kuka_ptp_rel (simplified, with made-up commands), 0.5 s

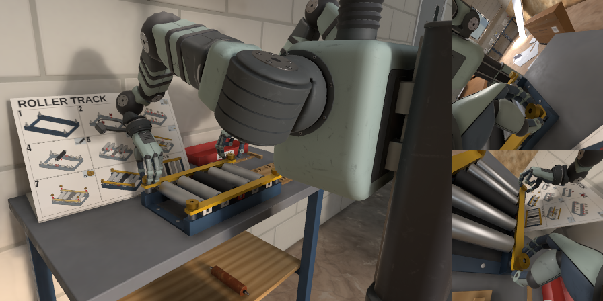R joints 134 20 3 114 -19 -6 -67, 473 -157 73, -1 0 -100, 54 84 0, 36, tips 13 15 104, 20 64 105, 5 64 105, -9 34 55. L joints 112 -8 18 62 54 -85 143, 477 145 74, -1 0 -100, 100 -5 -1, 28, tips 14 -19 104, 20 -59 105, 5 -59 105, -8 -34 52. Torso joints 713. Base. Camera -173 524 375, 67 -68 -29, -71 -71 2

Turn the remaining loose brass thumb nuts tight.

R: GRIP(36.6)
L: PTP_REL {A1 -1.89, A2 6.15, A3 8.26, A4 -1.70, A5 7.38, A6 3.22, A7 6.15}
L: GRIP(36.9)
L: SET_index({index_x 0.1, index_y -1.0, index_z 0.4})
L: SET_ring({ring_x 0.0, ring_y 0.1, ring_z 3.0})
